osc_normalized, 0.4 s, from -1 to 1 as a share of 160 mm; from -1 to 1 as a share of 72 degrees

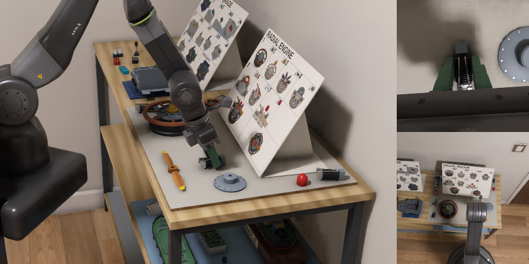R 319 -417 30, 25 -26 -93, -72 -70 0, 25. Base. Camera -1056 -923 836, 83 33 -44, 38 -93 1

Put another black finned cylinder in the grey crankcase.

[0.019, 0.024, 0.074, 0.002, 0.001, 0.024, 0.70, 0.000, 0.000, 0.000]
